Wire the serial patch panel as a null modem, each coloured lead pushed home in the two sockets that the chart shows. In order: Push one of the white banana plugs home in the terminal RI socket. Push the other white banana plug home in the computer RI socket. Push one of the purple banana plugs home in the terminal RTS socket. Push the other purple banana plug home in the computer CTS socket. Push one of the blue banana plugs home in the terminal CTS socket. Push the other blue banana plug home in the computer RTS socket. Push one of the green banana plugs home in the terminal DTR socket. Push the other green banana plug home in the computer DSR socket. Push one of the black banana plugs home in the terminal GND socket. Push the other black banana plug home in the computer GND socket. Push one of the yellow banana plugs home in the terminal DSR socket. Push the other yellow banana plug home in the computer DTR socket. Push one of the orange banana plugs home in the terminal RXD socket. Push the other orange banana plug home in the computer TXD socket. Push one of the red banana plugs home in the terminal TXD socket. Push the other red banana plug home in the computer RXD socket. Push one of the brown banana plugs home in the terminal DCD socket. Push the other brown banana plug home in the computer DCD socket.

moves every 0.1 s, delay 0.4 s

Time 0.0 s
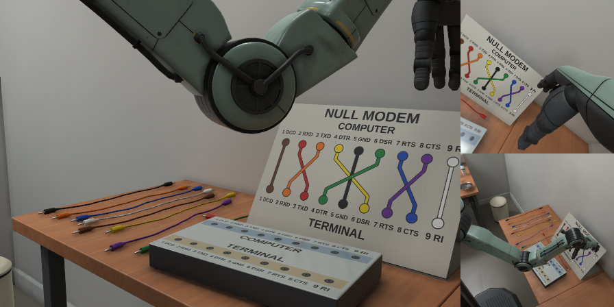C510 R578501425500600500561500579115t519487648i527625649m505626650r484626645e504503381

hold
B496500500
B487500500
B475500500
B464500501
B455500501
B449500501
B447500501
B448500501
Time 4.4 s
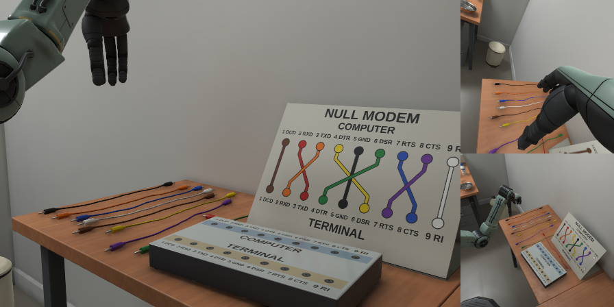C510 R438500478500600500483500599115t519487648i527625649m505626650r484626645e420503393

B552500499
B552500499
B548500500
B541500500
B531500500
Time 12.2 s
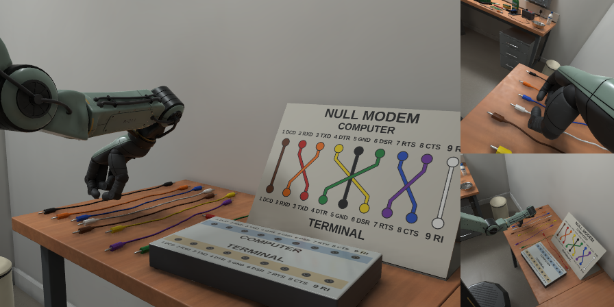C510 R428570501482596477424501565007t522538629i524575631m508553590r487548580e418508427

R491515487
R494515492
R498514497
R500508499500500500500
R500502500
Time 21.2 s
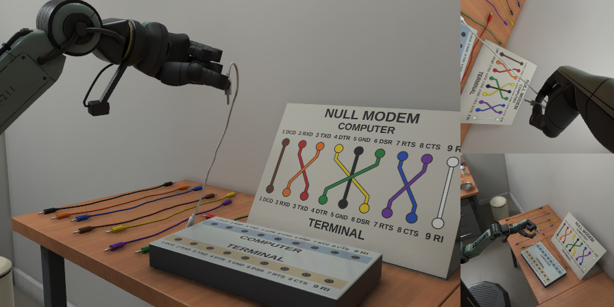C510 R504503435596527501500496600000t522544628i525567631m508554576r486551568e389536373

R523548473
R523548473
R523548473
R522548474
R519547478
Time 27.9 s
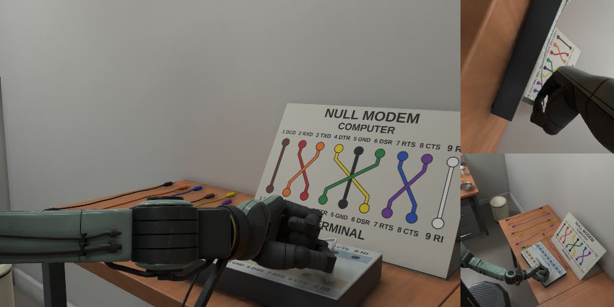C510 R537561399596527501501496600000t522548629i525563631m508552579r487550571e398535368

R488487500t500493500i499507500m500501503
R486479502501500501500
R482477506502501505500t500496500
R480476511502502509500
R480480515503503512500
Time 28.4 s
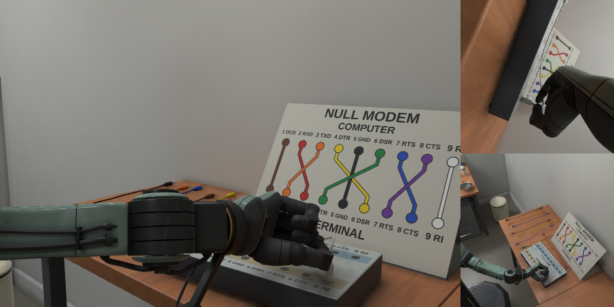C510 R535559399596528500501496600000t522544628i524569631m508552588r487549579e396535368

R484489517504504515500
R487497520505504518500
R488498522505505520500
R487498524506505521500
R486498525506505522500
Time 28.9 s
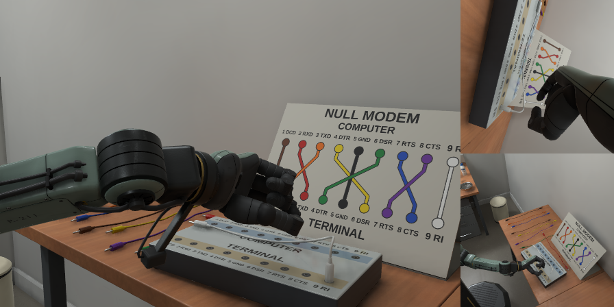C510 R525548404592540499504493600007t522538628i524575631m508553590r487549580e389536369

R486498525506505523500
R486498525506505524500
R487499525507505524500
R487499526507506523500
R486500526506506523500
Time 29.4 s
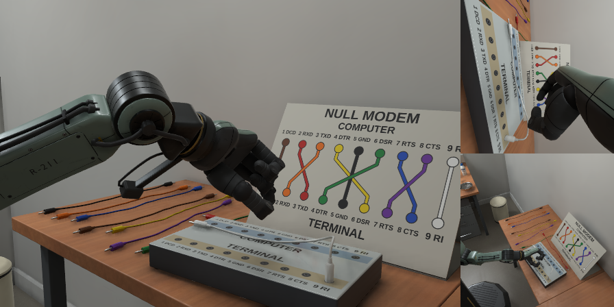C510 R517548416570571497517487598007t522537628i524575631m508553590r487549580e395535371

R486500525506505523500
R487500525506505523500
R487501524506505524500
R487504524507505523500
R487511525507505522500
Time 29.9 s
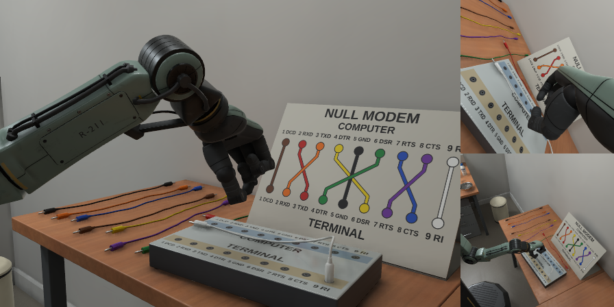C510 R507549430533595501534488593007t522537628i524575631m508553590r487549580e408532377

R486518524506505521500
R488520520504504517500
R492518514503503511500
R496512507502502506500
R498505502
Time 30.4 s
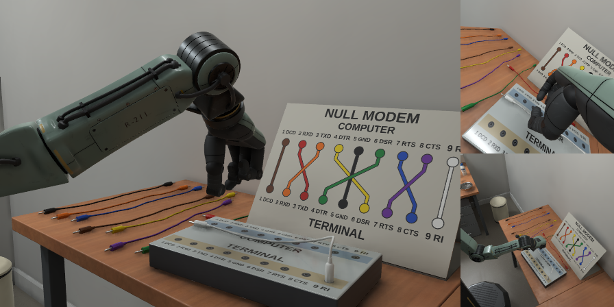C510 R498551445489599511547495588007t522537628i524575631m508553590r487549580e419527382

hold
hold
R495508504500500498500
R490516508499500496500
R487520509498500495500
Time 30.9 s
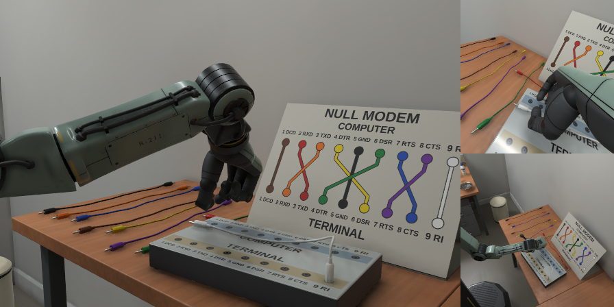C510 R494559452471594517552501586007t522537628i524575631m508553590r487549580e420526384

R488519509498501496500
R493517505
R498513502500500499500
R500507500
hold
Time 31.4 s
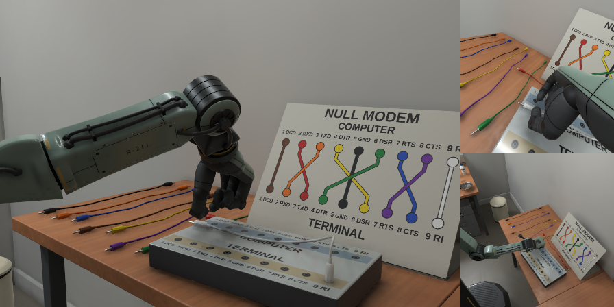C510 R490565454476596515552499586007t522537628i524575631m508553590r487549580e415528384

R500500500
Rt500502500i500498500
Rt500505500i501495500
hold
Ri501495500
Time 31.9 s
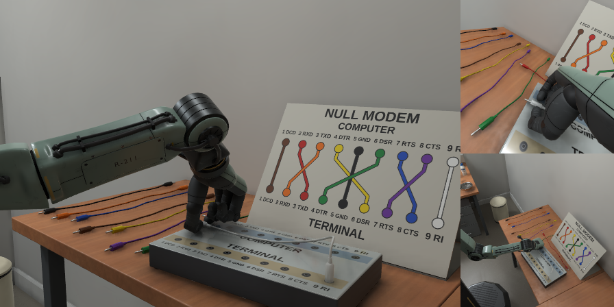C510 R488571456477596515552499585007t522537628i524575631m508553590r487549580e412530383

Rt500502500i500495500
Rt500498500i500499500
Rt501504497i501495496m500500498r500500498
Rt501511494i502489493m500499496r500500496
Rt502516491i503486491
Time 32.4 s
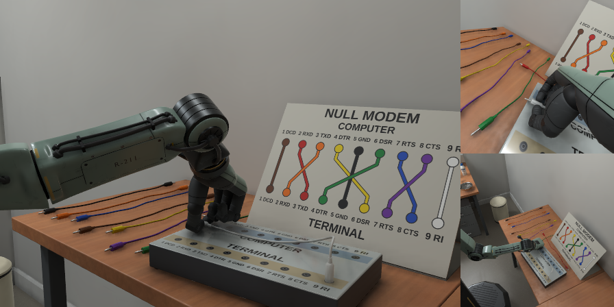C510 R488571456478596515552499585001t522542628i525570631m508553590r487549580e412530383

Rt502515493i503487493m500500496r500500496
Rt502515493i503485492m500500496r500500497
Rm500500496r500500497
Rt502516492m500500496r500501497
Ri503485491m500500496r500501497
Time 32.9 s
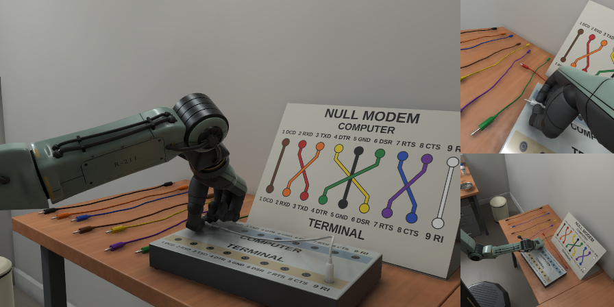C510 R488571456478596515552499585000t523543627i525568630m508552586r487549576e412530383

R500499500
R500489499499499496500t503515492m500500496r500501497
R502476498498498492500
R506468495496496486500
R511466491494495480500m500502499r500501498
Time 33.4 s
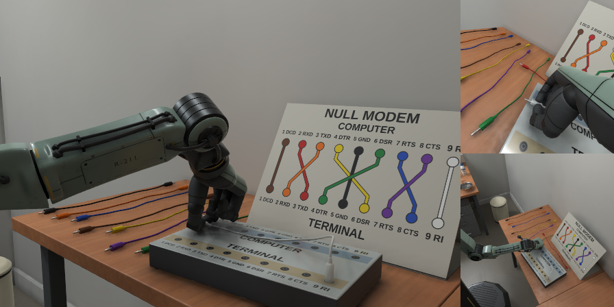C510 R488571456478596515552499585000t522544627i525567630m508552580r487549572e412530383

R515467488493494478500
R517469486493493477500
R519472485494493476500
R521474483494494476500
R526476480494494477500
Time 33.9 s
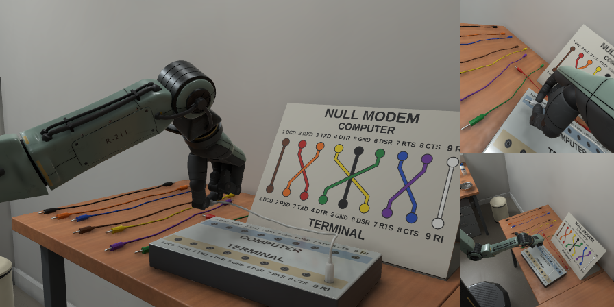C510 R492558453498600508547494588000t522544627i525567630m508553576r487551568e410530383

R530480478494494477500
R534483475493494476500
R538485472493494476500
R542487470494494476500
R544488470494494476500
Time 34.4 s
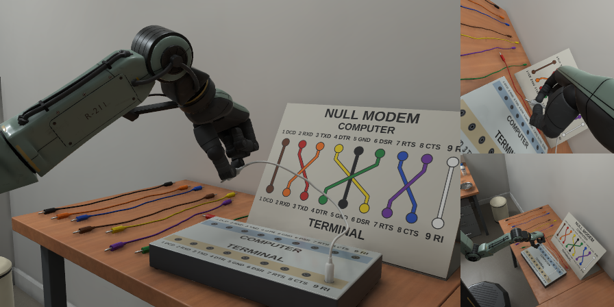C510 R506542443542591499531487594000t522544627i525567630m508554576r487551567e408531381

R546491468494495477500
R547494467494495478500
R548497467495495481500
R549501468496496484500
R545510474497497487500
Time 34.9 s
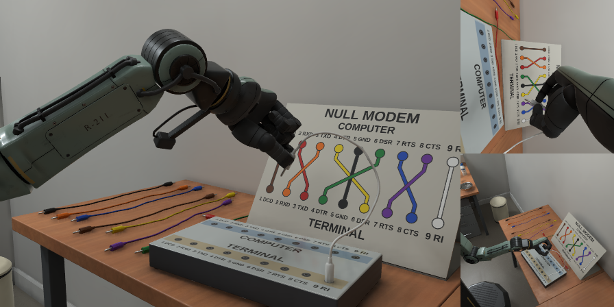C510 R529532428578563497513489598000t522544627i525567630m508554576r487551567e409531377

R539519482497497489500
R516527502498498493500
R488534524499499497500
R474542531
R476546524500500499500
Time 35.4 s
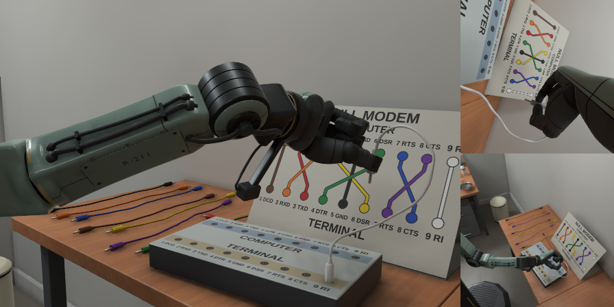C510 R557531410594534500502495600000t522544627i525567630m508554576r487551567e420528372

R485540514
R493531506
R497517503
R498506501
hold
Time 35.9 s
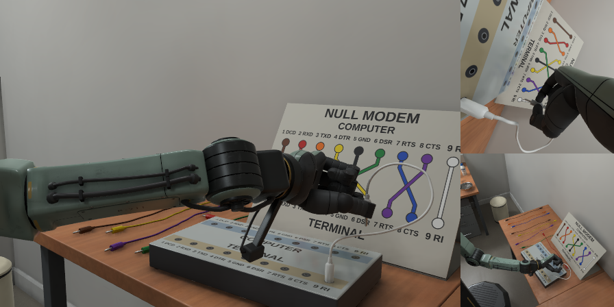C510 R554551419596527501500497600000t522544627i525567630m508554576r487551567e416529374

hold
hold
R502504500
R503507500
R502507500
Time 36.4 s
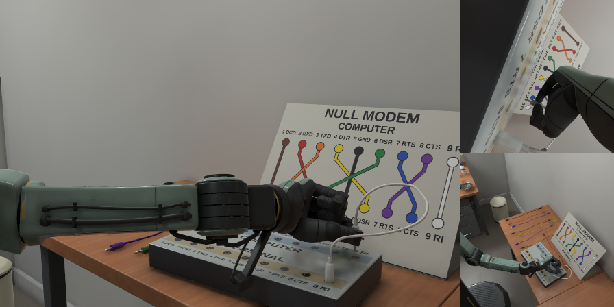C510 R552560420596526501500497600000t522544627i525567630m508554576r487551567e414530374

R500506500
R500504500500501501500
hold
R500500500500500500500
hold
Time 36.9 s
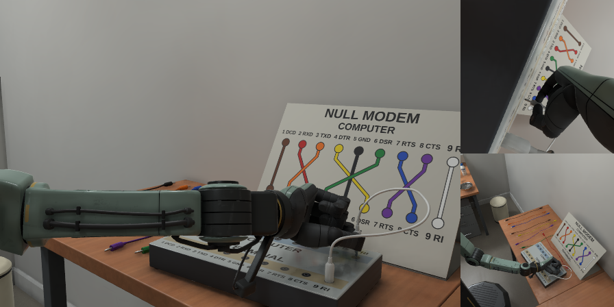C510 R553562420596527501500497600000t522544627i525567630m508554576r487551567e415529374

Rt504515493
R500501500
R500505500
R500509500
hold
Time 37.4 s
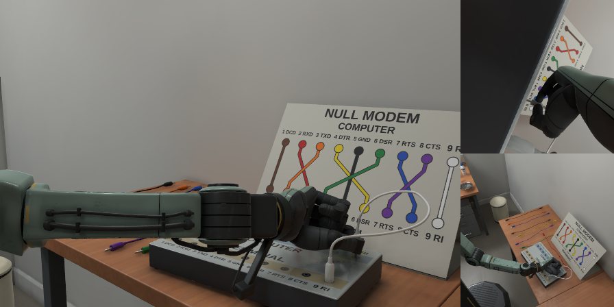C510 R553563420596527500501497600000t522544627i525567630m508554576r487551567e415529375

Rt503511495i503488493
R500502500t501504499i501496498
R500501500t500499500i499500500
Ri498501500
Rt500499500i499501500
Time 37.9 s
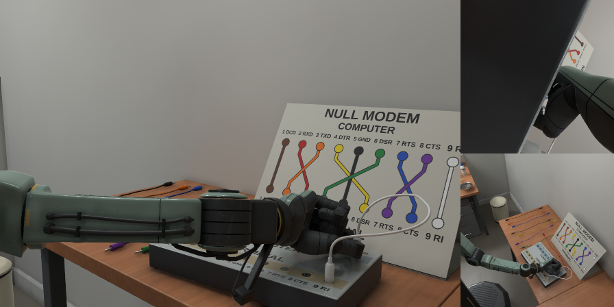C510 R553564420596527500501497600000t522544628i525567631m508554576r487551567e416529375

R500500500t500499500i500501500
Rt500497500i499503500
Rt500493501i499507500m500499504r500499504
Rm500500507r500497507
Rt501497501m500500507r500498509
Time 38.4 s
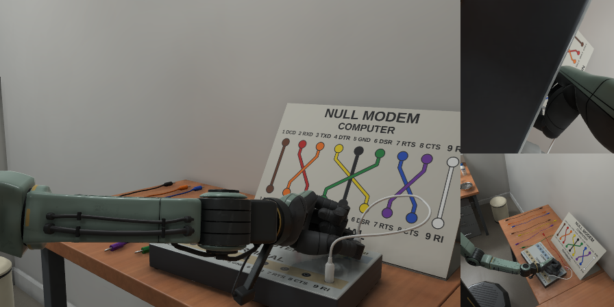C510 R553565420596527500501497600000t522543628i524569631m508554576r487551567e416529375

R500499500t501500500i500501500m499500507r500498507
R500493500m499499506r500500505
R500487500t500502500i500498500m500499506r500500504
R499486500t500502499i500498499r500500502
R499488500t500506497i501494497m500500499r500500499
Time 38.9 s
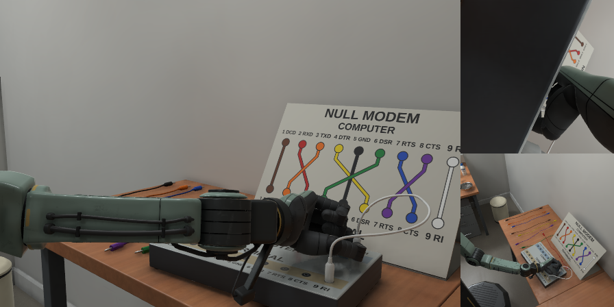C510 R553565420596527500501497600009t522536629i523576631m508554582r487549574e416529375

R500493500t500501500i500498500m500500501r500500501
Rt500501499i500497499m499500500r499500500
Rt501505498i501494498m500500498r500500498
Rt500500501i500499501m500500501r500500501
Rt500502502i500497502m500500501r500500501
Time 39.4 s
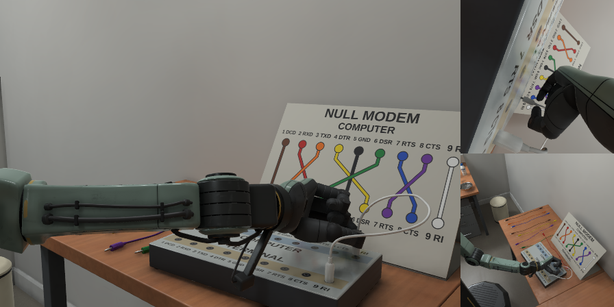C510 R552559420596527500501497600005t522539628i524573630m508553589r487548579e415530374

Rt499501502i500498502r500500502
Rt499503501i500495500
Rt500504500i501495500
Rt500504500i501495500
Rt500504500i501495499
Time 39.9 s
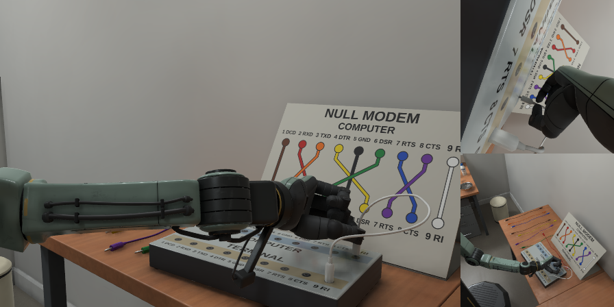C510 R552559420596527500501497600000t523542628i524570630m508552589r487548579e415530374

Rt500504500i501495499
R500501500t500504500
R500505500t500501499i500498499
R500509500t501507496i501492495m500500498r500500498
R500513500t502514491i502486490m500500496r500500496
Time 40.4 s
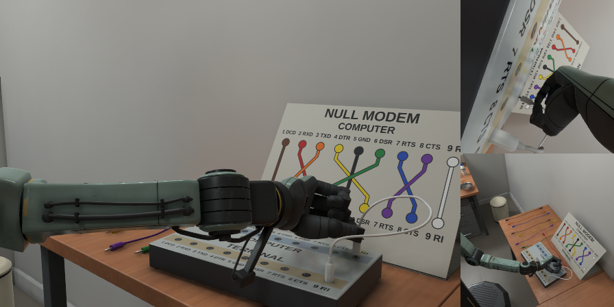C510 R552559420596527500501497600000t522547629i525564631m508552589r486548580e415530374

R500515500t504518489i504482488
R499515500m500500496r500500496
Rm500500496r500500497
Rr500500497
Rm500500496r500501497
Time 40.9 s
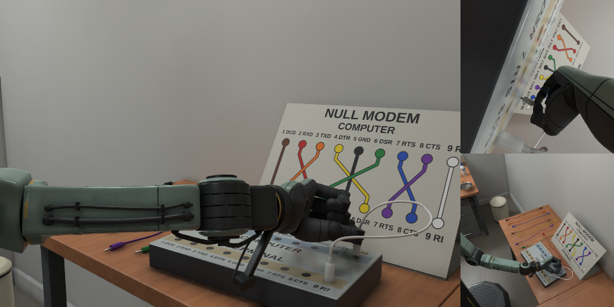C510 R553560420596526500501496600000t521547629i525563631m508553588r486548578e415529375

Rm500500496r500501497
Rr500501497
R499509499i504483488m500500498r500500497
R499504499t503512492i503488491m500500501r500499500
R500499499t502501497i501500496m500500503r500499506
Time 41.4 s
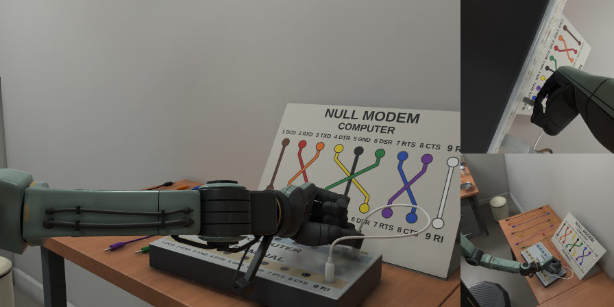C510 R553561421596526500501496600000t521548629i525563631m508553582r486549573e416529375

R500498499t501492500i499509499m500500509
R499499500t501499501i500502500r500499507
R496498500t501496502i499504501m500500506r500500505
R492494500t500498501i499502501m500500503
R488487500t500494500i499506500m500500502
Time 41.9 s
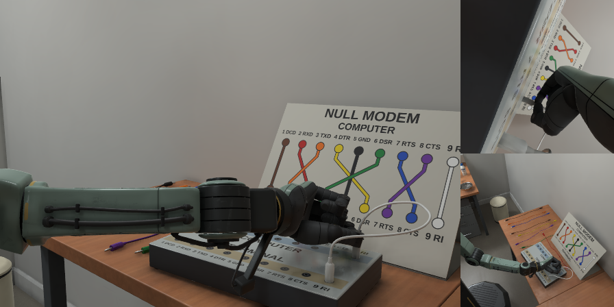C510 R553561420596527500501497600000t521548628i525564631m508553580r487549571e415530375

R485480501t500492500i499508500
R479476504499498504500
R472477507497497508500
R469479509496496510500
R465486513495494515500
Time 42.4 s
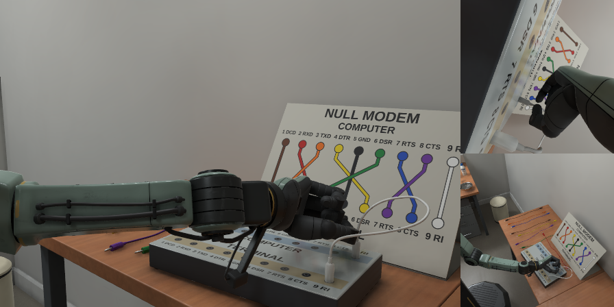C510 R549558420596527500501497600000t522542629i524570631m508552589r486548579e411531374

R461493517493492521500
R460497519491492523500
R460497519491492523500
R460498519492492523500
R459499520492492524500
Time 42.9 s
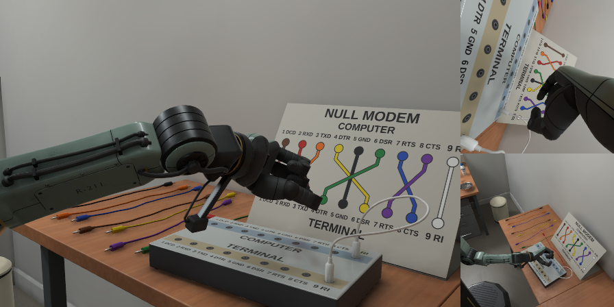C510 R533547425590543505494502600009t522536629i523577631m508552589r486548579e404533374

R457502522492491524500
R455505524492491524500
R453508525492491524500
R452511525492491523500
R451514525492491523500
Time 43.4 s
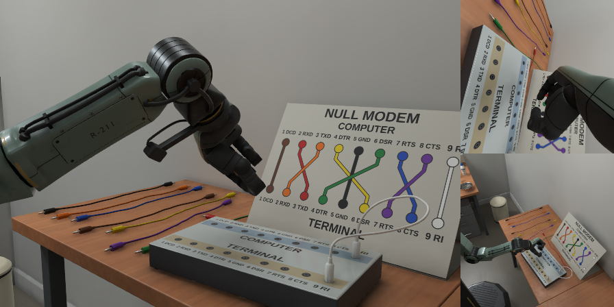C510 R510547435563577506476512596009t523536629i523577631m508552589r486548579e410531378

R451515526492491523500
R451517526492492523500
R452519525493492522500
R456525523494492521500
R463528520494493520500
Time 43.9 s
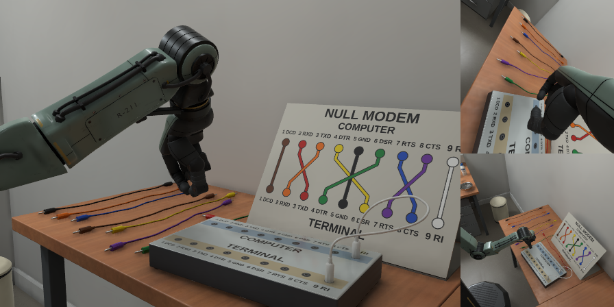C510 R482553448525597500456512589009t522536629i523577631m508552589r486548579e416528387

R474525515495494516500
R484518509497496511500
R493509504
R498502501
R499499500501500500500
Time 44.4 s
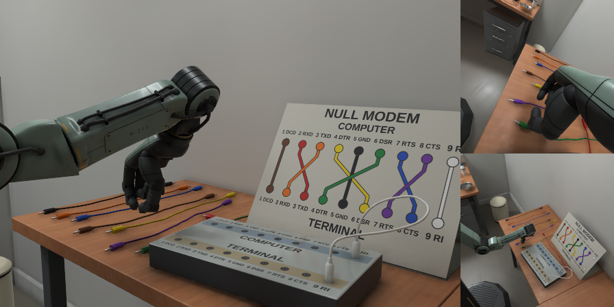C510 R456566460487598486441504581009t522536629i523577631m508552589r486548579e418524396

hold
R500502499
R496510496499501502500
R492517492498502503500
R491520490498503503500
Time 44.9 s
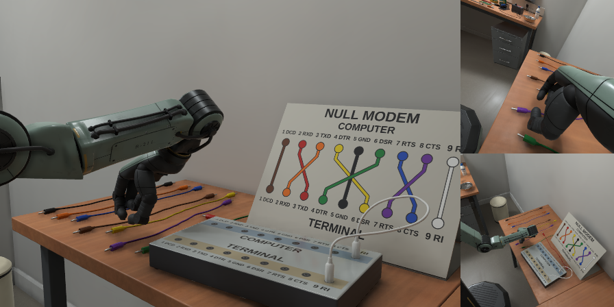C510 R451570462478596483438500578009t522536629i523577631m508552589r486548579e419523399

R492521491498502503500
R495517495
R498512498
R499507499
R499502499500501500500
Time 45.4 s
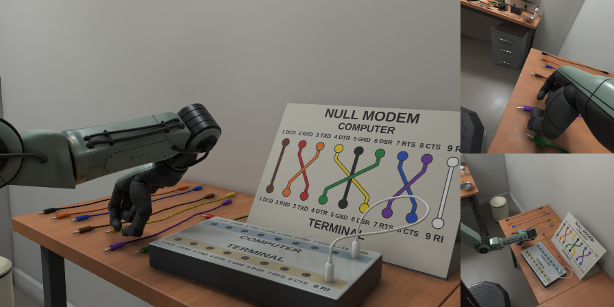C510 R448577459474595481440499580009t522536629i523577631m508552589r486548579e417525397

hold
Rt499502500i500498500
Rt500505500i501495500
hold
Ri501495500
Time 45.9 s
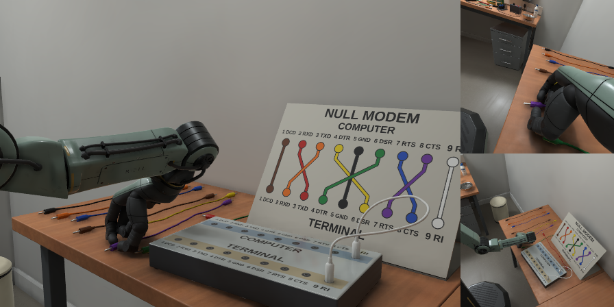C510 R447582458472594481441499581009t523536628i523577631m508552589r486548579e416525396

Ri500495500
Ri500495500
Rt499502501i500495500
Rt500502499i501497498
Rt501508496i502492495m500500497r500500497
